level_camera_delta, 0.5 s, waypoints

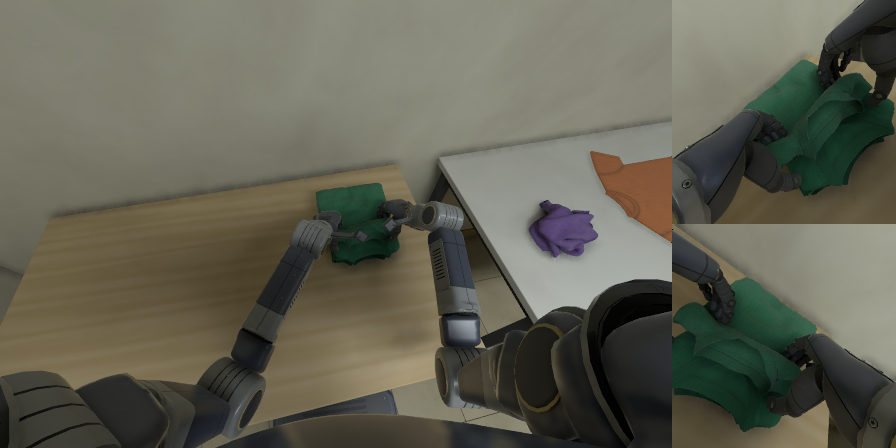R 149 673 436, -16 99 0, -29 -5 96, 63, tips 15 8 124, 21 86 125, 4 86 126, -12 87 122, -28 88 110. L 3 674 402, 16 99 5, -8 6 -100, 64, tips 15 -7 124, 21 -86 126, 4 -86 125, -12 -86 122, -28 -88 109. Base. Camera 1548, 0 83 55, 100 0 0

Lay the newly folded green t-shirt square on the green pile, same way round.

R498500505500500500482t500509500i500490500m500490499r500491500l500498500 L501500506500500500483t500491500i500509500m500510500r500510500l500512500 B500500500
